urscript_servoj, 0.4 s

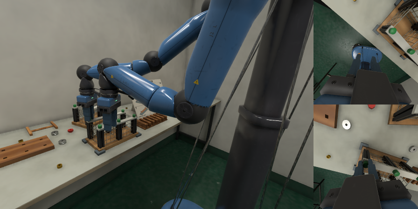R joints -19 41 43 0 -84 18, 627 -33 138, 0 0 -100, 0 -100 0, 17. L joints -20 7 103 0 -110 20, 447 84 176, 0 1 -100, 0 -100 -1, 32. Torso joints 820. Base. Camera 182 565 439, 16 -94 -30, -98 -19 7
servoj([-0.3233, 0.7094, 0.7520, -0.0022, -1.4587, 0.3205]) # right
rq_move(209) # right
servoj([-0.3481, 0.1137, 1.7990, -0.0055, -1.9136, 0.3420]) # left
rq_move(169) # left
set_torso([0.820])
set_base([0.000, 0.000, 0.0000])

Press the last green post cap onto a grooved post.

servoj([-0.3229, 0.7215, 0.7113, -0.0017, -1.4306, 0.3201]) # right
rq_move(168) # right
servoj([-0.3475, 0.1147, 1.7967, -0.0053, -1.9128, 0.3415]) # left
